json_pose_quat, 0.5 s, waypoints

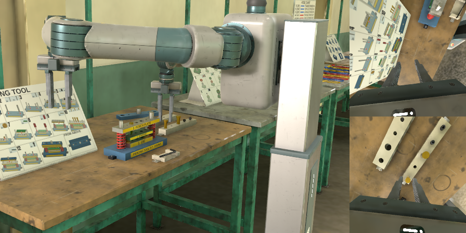R 517 -259 68, 0 0 -100, -96 -28 0, 34. L 614 323 229, 0 0 -100, -96 -28 0, 49. Base. Camera -402 1490 579, 43 -87 -24, -89 -45 3
{"right": {"position": [0.517, -0.259, 0.068], "rotation": [0.000, -0.801, 0.599, 0.001], "gripper": 0.034}, "left": {"position": [0.614, 0.323, 0.229], "rotation": [0.001, -0.801, 0.598, 0.001], "gripper": 0.049}, "base": [0.000, 0.000, 0.000]}

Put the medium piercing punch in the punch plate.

{"right": {"position": [0.517, -0.259, 0.085], "gripper": 0.000}, "left": {"position": [0.614, 0.322, 0.229]}}
